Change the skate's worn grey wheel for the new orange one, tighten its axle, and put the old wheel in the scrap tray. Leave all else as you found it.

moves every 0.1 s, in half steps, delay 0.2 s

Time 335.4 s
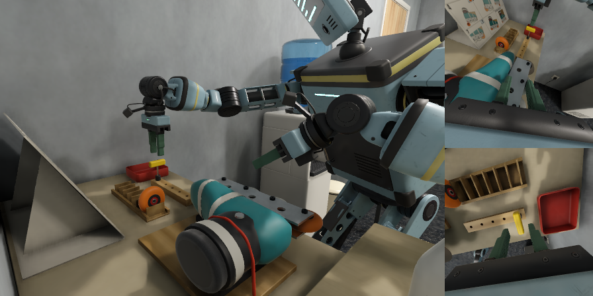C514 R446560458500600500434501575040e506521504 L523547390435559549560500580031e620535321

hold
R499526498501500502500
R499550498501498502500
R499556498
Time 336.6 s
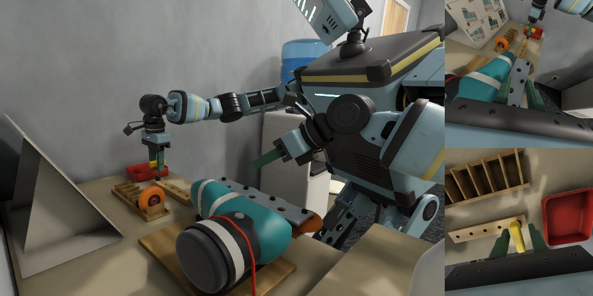C514 R445574458500600500433500575040e507526503 L523547390435559549560500580031e620535321

R500500500
hold
hold
hold
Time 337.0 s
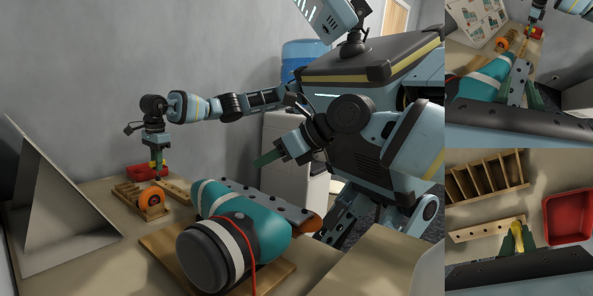C514 R445574458500600500433500575015e507526503 L523547390435559549560500580031e620535321

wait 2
R500490500
R500476500
R500458500
R500444500
R504438495
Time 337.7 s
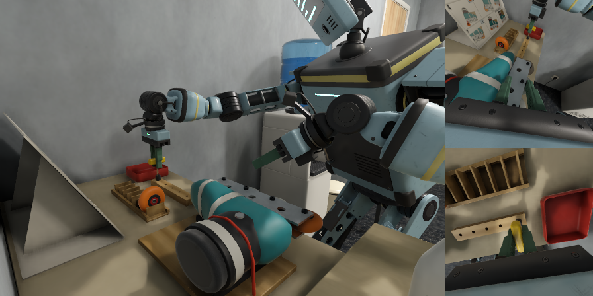C514 R445571458500600500433500574015e507525503 L523547390435559549560500580031e620535321

R515438489500504500500
R536444475500510500500
R557450458500516500500
R574458444500520500500e498490504
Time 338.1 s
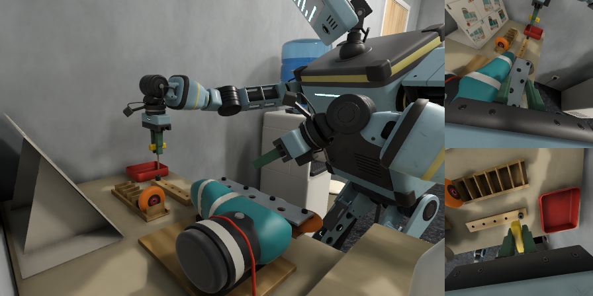C514 R448558456499600500435500576015e506520503 L523547390435559549560500580031e620535321

R585462435501524497500e498472504
R591464434501526497500e497456502
R592466431499526498500e498452492
R590472432499524498500e501450481
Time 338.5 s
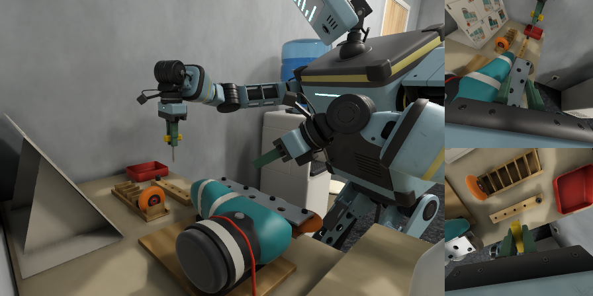C514 R464549444499600500448499585015e506517505 L523547390435559549560500580031e620535321

R589484435499522498500e503450477
R586498437499522498500e506464474
R581510440499520498500
R577516442500516500500
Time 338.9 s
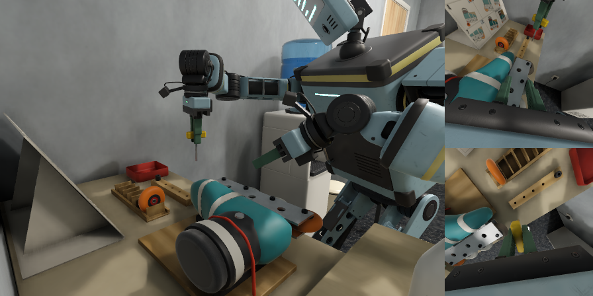C514 R484544429499600500464499593015e506507502 L523547390435559549560500580031e620535321

R568518447500514500500
R553514460500512500500
R534510476500508500500
R516504488
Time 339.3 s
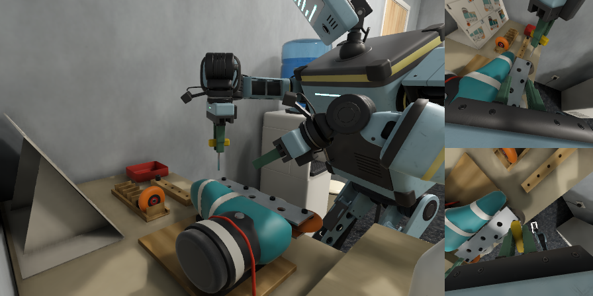C514 R500547417500600500475500597015e508506494 L523547390435559549560500580031e620535321

hold
hold
hold
R497502499500538500500
R496506500500578500500
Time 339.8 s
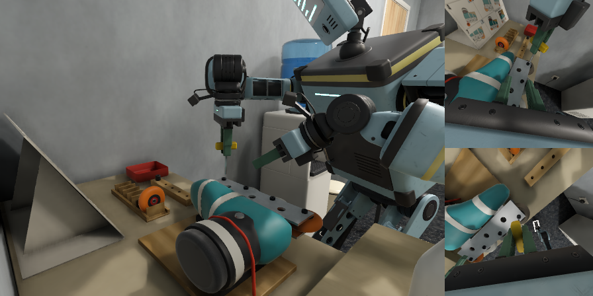C514 R503548415499600500478500597015e509507491 L523547390435559549560500580031e620535321

R496508500500592500500
R496506500500592500500
R497506499500592500500
R497508499500584500500
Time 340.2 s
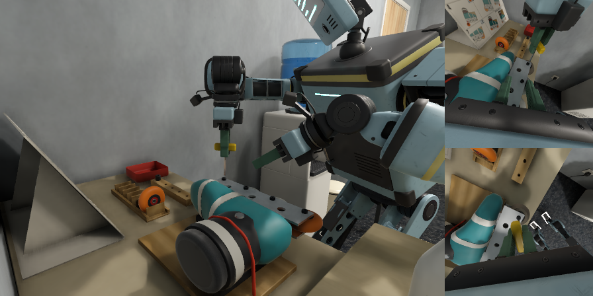C514 R503549415500600500515500599015e509508491 L523547390435559549560500580031e620535321

R497510499500554500500
R498510501
R500510500
R500512500
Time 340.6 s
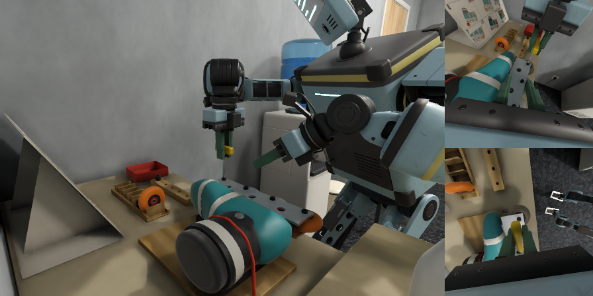C514 R502551415500600500572500569015e509509491 L523547390435559549560500580031e620535321

hold
hold
R501504502
R501498502
R501496502
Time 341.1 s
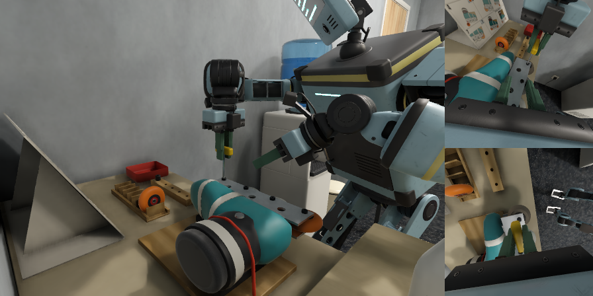C514 R502551415500600499573501568015e509509491 L523547390435559549560500580031e620535321

R501498502
R500506500
R500512500
R500508500
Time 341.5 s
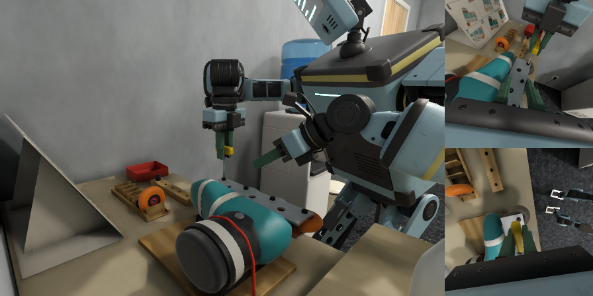C514 R502551415500600500573500568015e509509491 L523547390435559549560500580031e620535321

hold
hold
R500504500500486500500
R500504500500470500500
R500504500500462500500
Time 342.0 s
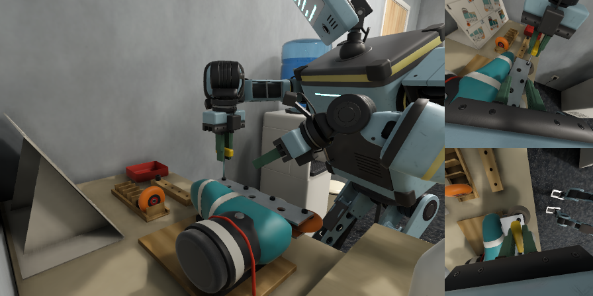C514 R502552415500600500573500568015e509510491 L523547390435559549560500580031e620535321

R500504500502460499500
R500504500502450499500
R500504500500434500500
R500504500500412500500
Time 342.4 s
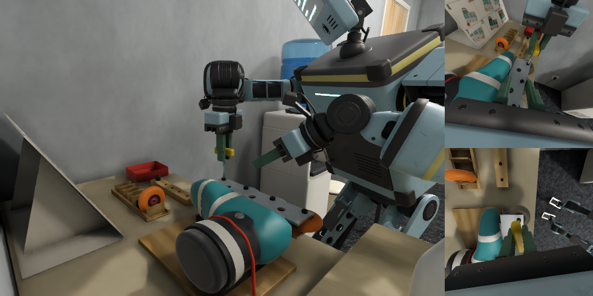C514 R502552415500600500557500582015e509510491 L523547390435559549560500580031e620535321

R500504500499394498500
R500504500499388498500
R500504500500390500500
R500504500500390500500
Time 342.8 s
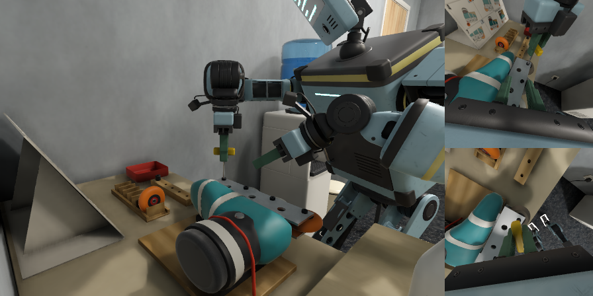C514 R502552415500600500507500600015e509509491 L523547390435559549560500580031e620535321

R500504500499388498500
R500504500499388498500
R500504500500390500500
R500504500500390500500
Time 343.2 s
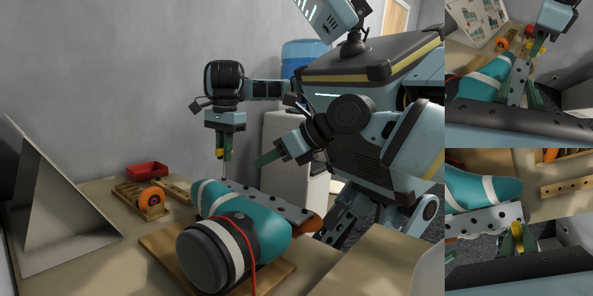C514 R502552415500600500424500565015e509509491 L523547390435559549560500580031e620535321

R500504500499390498500
R501504502501388497500
R501504502500388500500
R501504502500388500500
